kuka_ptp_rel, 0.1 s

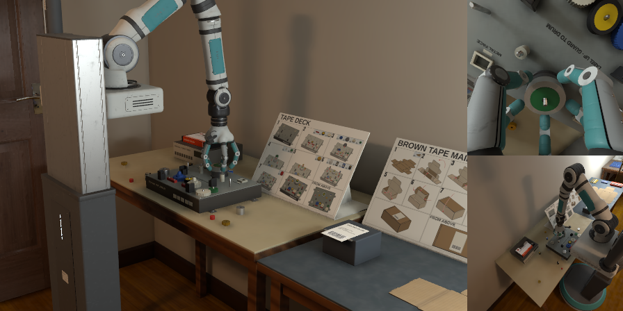R joints 8 44 128 0 8 -80, 426 -53 890, 0 0 -100, 33 95 0, 68, tips 0 -42 147, 40 -13 147, 25 34 147, -25 34 146, -40 -13 147. Torso joints 843. Base. Camera -816 -1682 1484, 60 75 -26, 78 -63 0

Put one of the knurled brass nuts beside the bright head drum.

PTP_REL {A1 -0.33, A2 -1.05, A3 0.18, A4 -0.03, A5 0.88, A6 0.36}
GRIP(68.7)
